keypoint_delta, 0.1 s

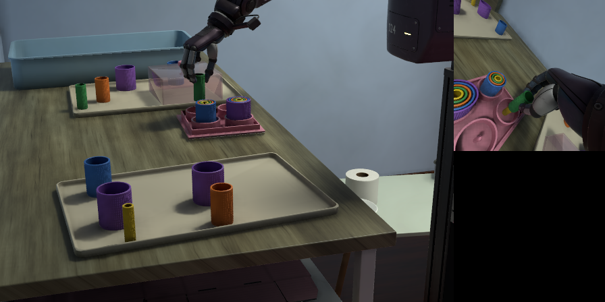R -69 369 1492, -11 99 -10, -84 -14 -53, 19, tips 13 22 104, 20 55 105, 5 53 105, -9 36 47, -18 35 43. Base. Camera 475, -1 34 94, 100 2 0

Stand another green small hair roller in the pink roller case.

R500505501487498492512503508t501511497i499495499m500495499r500499500l500500500 B500500500
